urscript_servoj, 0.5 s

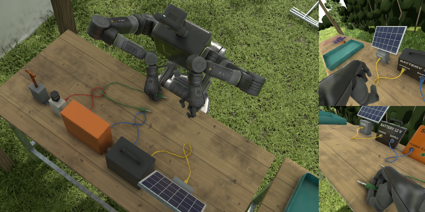R joints 135 22 -103 134 -117 57 -64, 385 72 -1, -11 36 -93, 95 30 0, 4, tips 17 32 107, 18 58 109, 7 43 74, -10 40 66, -21 39 60. L joints 157 50 -97 104 86 -109 111, 518 280 248, 32 -19 -93, -50 -87 0, 15, tips 17 -26 106, 17 -68 108, 7 -43 74, -10 -40 66, -22 -39 60. Torso joints 108. Base. Camera 1232 537 1527, -45 -24 -86, -56 83 6
servoj([2.3521, 0.3768, -1.7992, 2.3301, -2.0345, 1.0033, -1.1125]) # right
rq_move(246) # right
set_thumb([0.017, 0.032, 0.107]) # right
set_index([0.018, 0.058, 0.109]) # right
set_middle([0.007, 0.043, 0.074]) # right
set_ring([-0.010, 0.040, 0.066]) # right
set_little([-0.021, 0.039, 0.060]) # right
servoj([2.7463, 0.8736, -1.6913, 1.8088, 1.4948, -1.8990, 1.9335]) # left
rq_move(216) # left
set_thumb([0.017, -0.026, 0.106]) # left
set_index([0.017, -0.068, 0.108]) # left
set_middle([0.007, -0.043, 0.074]) # left
set_ring([-0.010, -0.040, 0.066]) # left
set_little([-0.022, -0.039, 0.060]) # left
set_torso([0.108])
set_base([0.000, 0.000, 0.0000])

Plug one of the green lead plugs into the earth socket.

servoj([2.3942, 0.3877, -1.7626, 2.3129, -1.9462, 1.0072, -1.1519]) # right
rq_move(255) # right
set_thumb([0.021, 0.058, 0.091]) # right
set_index([0.024, 0.034, 0.091]) # right
set_middle([0.007, 0.044, 0.069]) # right
set_ring([-0.010, 0.040, 0.061]) # right
set_little([-0.020, 0.040, 0.055]) # right
set_thumb([0.016, -0.025, 0.107]) # left
set_middle([0.007, -0.044, 0.073]) # left
set_base([0.000, 0.000, -0.0001])
